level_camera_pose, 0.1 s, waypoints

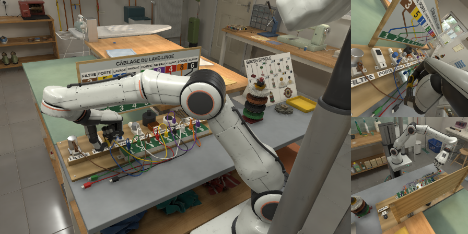R -211 605 779, 21 98 -2, 46 -8 88, 0, tips 22 52 154, 26 79 157, 9 64 89, -14 61 80, -31 60 73. Base. Camera 727, 3 51 86, 100 -6 0
R447651445521598498546492588000t500500500i500500500m500500500r500500500l500500500 B500500500

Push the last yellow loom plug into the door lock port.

R440652452507600505563491577000t506523487i505477486l501499501 B501501500
